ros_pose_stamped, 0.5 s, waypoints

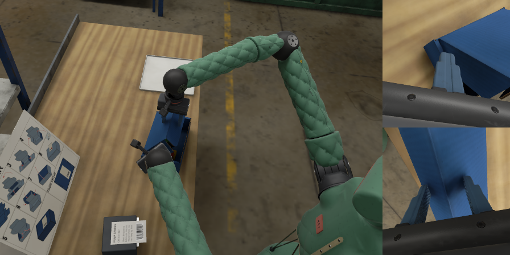R 737 -359 1039, 1 0 -100, 99 -16 1, 51. L 811 -229 991, 21 -64 -74, -73 -60 33, 0. Base. Camera 738 488 2019, -6 -64 -76, -100 -2 10
right_pose: {position: {x: 0.7372, y: -0.3593, z: 1.0392}, orientation: {x: 0.762, y: 0.647, z: 0.004, w: 0.006}}
right_gripper: {position: 0.0509}
left_pose: {position: {x: 0.8107, y: -0.2288, z: 0.9912}, orientation: {x: 0.865, y: -0.345, z: 0.231, w: 0.280}}
left_gripper: {position: 0.0000}
base: {forward: 0.0000, left: 0.0000, turn_left: 0.000}

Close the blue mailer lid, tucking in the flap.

right_pose: {position: {x: 0.7375, y: -0.3590, z: 1.0380}, orientation: {x: 0.762, y: 0.647, z: 0.002, w: 0.003}}
right_gripper: {position: 0.0501}
left_pose: {position: {x: 0.8615, y: -0.2848, z: 0.9644}, orientation: {x: 0.787, y: -0.477, z: 0.036, w: 0.391}}
left_gripper: {position: 0.0001}
base: {forward: 0.0002, left: 0.0007, turn_left: 0.000}
